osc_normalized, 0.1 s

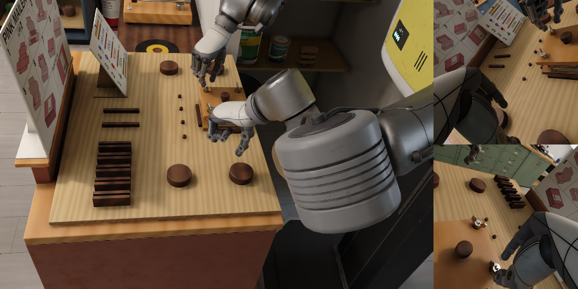R 511 -229 109, 0 -2 -100, 72 70 -2, 9, tips 16 33 135, 16 68 136, 7 47 80, -11 44 71. L 472 46 127, 0 0 -100, -83 55 0, 33, tips 13 -17 135, 16 -84 135, 7 -47 80, -11 -44 71. Base. Camera 581 687 735, -10 -72 -69, -99 3 11

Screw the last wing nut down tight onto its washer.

[0.005, 0.002, -0.001, -0.001, -0.003, 0.303, 0.82, 0.000, 0.000, 0.000, 0.000, 0.000, 0.000, 0.000, 0.000, 0.000, 0.000, 0.000, 0.000, 0.000, 0.000, 0.000, 0.000, 0.000, 0.000, 0.38, 0.000, 0.000, 0.000, 0.000, 0.000, 0.000, 0.000, 0.000, 0.000, 0.000, 0.000, 0.000, 0.000, 0.000, 0.000]
